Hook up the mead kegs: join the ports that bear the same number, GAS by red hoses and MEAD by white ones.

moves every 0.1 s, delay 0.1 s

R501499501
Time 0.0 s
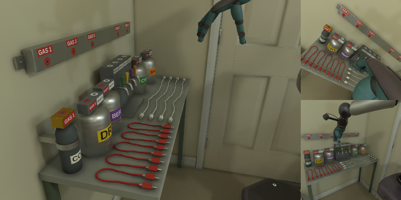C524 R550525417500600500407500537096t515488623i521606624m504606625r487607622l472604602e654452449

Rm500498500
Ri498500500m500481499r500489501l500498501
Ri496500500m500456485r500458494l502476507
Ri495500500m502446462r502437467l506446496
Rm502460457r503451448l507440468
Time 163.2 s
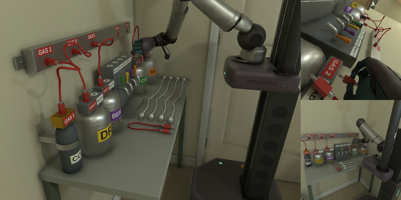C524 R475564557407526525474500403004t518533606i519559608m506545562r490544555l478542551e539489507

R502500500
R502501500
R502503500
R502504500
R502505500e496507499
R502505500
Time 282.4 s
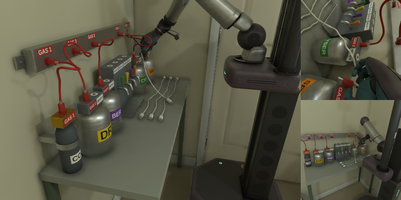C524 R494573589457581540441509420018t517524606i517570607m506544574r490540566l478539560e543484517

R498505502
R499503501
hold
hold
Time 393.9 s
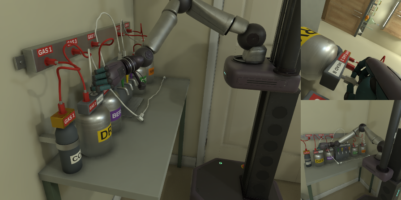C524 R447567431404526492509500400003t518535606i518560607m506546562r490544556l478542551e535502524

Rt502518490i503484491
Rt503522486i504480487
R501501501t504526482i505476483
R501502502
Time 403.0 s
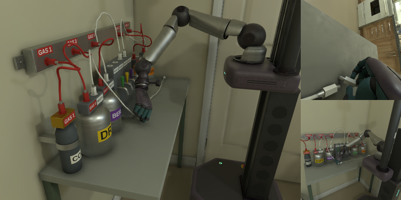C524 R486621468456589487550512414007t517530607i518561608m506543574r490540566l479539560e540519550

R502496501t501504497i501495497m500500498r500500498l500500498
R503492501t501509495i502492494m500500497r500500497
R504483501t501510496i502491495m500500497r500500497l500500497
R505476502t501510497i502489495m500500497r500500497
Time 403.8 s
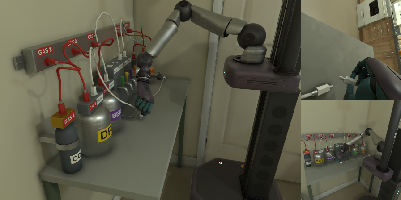C524 R487613469456589487550512414003t518533606i518559608m507543568r490540561l479540555e543513551

Rm500500497r500501497l500500498
hold
Ri502489493m500501498r500501498l500501498
hold
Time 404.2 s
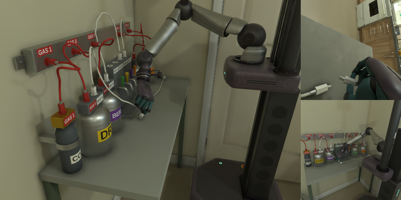C524 R488612469456589487550512414003t518533606i518559608m507544565r490541558l479541553e544511551

hold
R503489499500502501500t501515492i504483489r500502499
R505475498499505504500t502520489i505479485
R508456496498509507500m500501499
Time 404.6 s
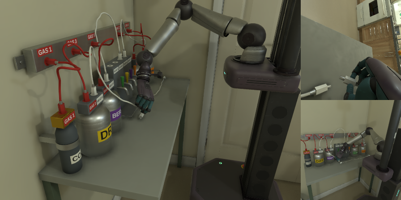C524 R488610469456589487549512414003t518534605i518559608m507544564r490542557l478541551e544511551

R511441494497513510500t502521489i505478485
R513431493497515512500
R514427492497516513500
R515426492497516513500
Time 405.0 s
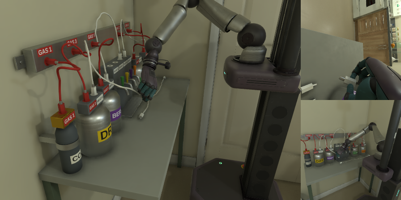C524 R490593467445583492536514408003t517534606i518558608m506545563r490543556l478541551e551497551

R515426492497516513500
R514426492496516513500
R514426493496515514500
R507433499497516514500
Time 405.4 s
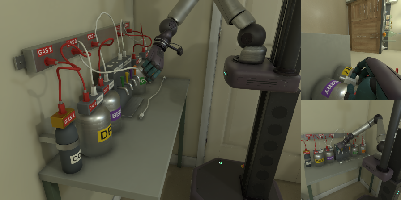C524 R493569465434575500517515403003t517534606i518558608m506545563r490543556l478541551e567475545

R497444509497516514500
R482459522497516513500
R467472535496516514500
R457482545496516514500
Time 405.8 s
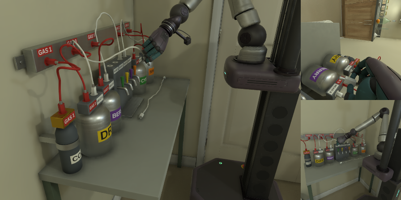C524 R492552468424565510499513401003t517534606i518558608m506545563r490543556l478541551e583462537

R451487551497517514500
R449489554497517514500e490507507
R449490554497517514500e486510507
R449490554497517514500e483512509
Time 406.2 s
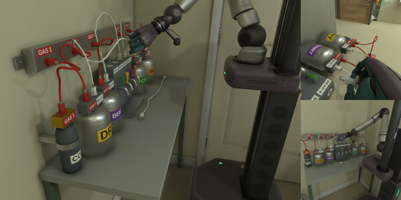C524 R476548484418554522480508402003t517534606i518558608m506545563r490543556l478541551e583462537

R450490553497517514500e481513508
R456491546498515512500
R465493538498512510500
R477495526499508507500
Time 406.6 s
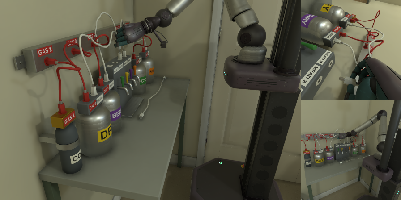C524 R461545500417543534463502407003t517534606i518558608m506545563r490543556l478541551e578466540

hold
hold
R500499502500501501500
R501499500
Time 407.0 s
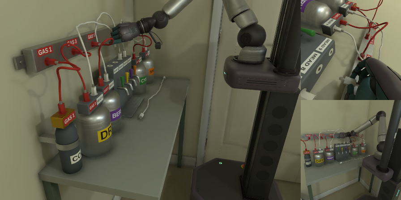C524 R457544506417540539458499409003t517534606i518558608m506545563r490543556l478541551e575468541

hold
hold
hold
hold
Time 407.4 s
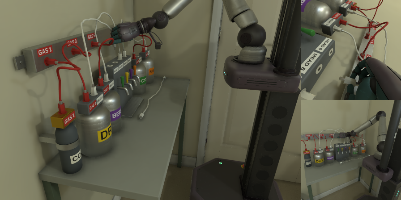C524 R457544505417539539457499410003t517534606i518558608m506545563r490543556l478541551e575468541

hold
hold
R501506500499501502500
R501514500497501503500t504521489i505478484
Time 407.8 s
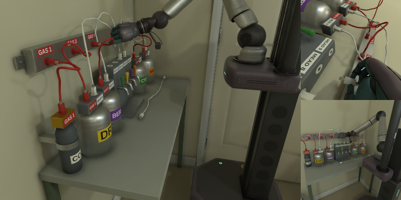C524 R457544505417539539457499410003t517534606i518558608m506545563r490543556l478541551e575468541

R502523500496502504500
R502527500496502505500
R502526500497502505500
R502524500
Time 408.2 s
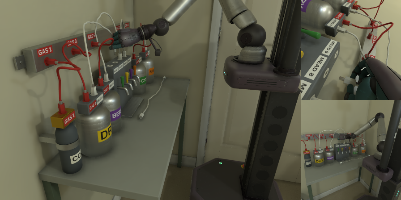C524 R457550505416537539456494410003t517534606i518558608m506545563r490543556l478541551e571472544

R502518500e487516510
R501512500e491512507
R501506500
hold
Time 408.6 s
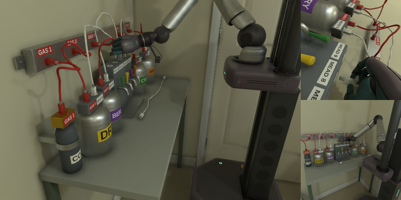C524 R457556505415536539455492411003t517534606i518558608m506545563r490543556l478541551e567477547

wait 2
R501500500
R501501500
R502502501
R502503501
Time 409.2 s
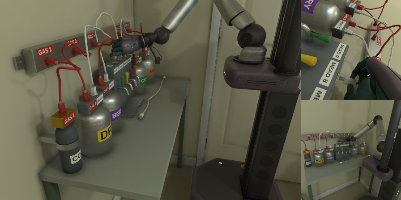C524 R457557505415536539455492411003t517534606i518558608m506545563r490543556l478541551e566478547

R502505501
R501505500
R501505500
R501503500
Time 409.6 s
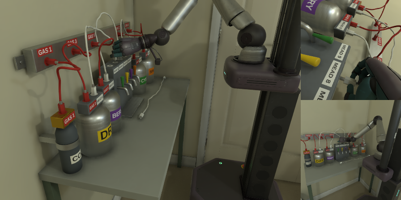C524 R457558505415536539455492411003t517534606i518558608m506545563r490543556l478541551e566479548

hold
hold
hold
R501502501501500499500t505525486i506475479
R502504502503499498500t506526484i507474477
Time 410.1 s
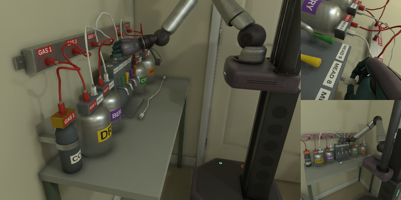C524 R457559505415536539455492411003t517534606i518558608m506545563r490543556l478541551e565479548

R502506502505498498500
R503508503506498497500t505526484
R503510504505498498500
R503513505
